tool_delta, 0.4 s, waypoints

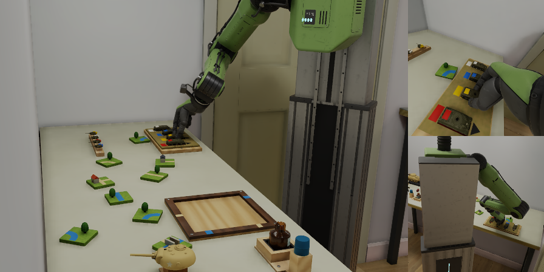R -79 429 1556, -31 95 -11, -33 0 94, 12, tips 16 29 124, 16 65 126, 7 45 63, -10 43 56. Base. Camera 463, 1 27 96, 100 -3 0

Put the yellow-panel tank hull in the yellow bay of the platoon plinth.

R500500500500500500501t500498500i500502500m500500500r500500500 B500500500
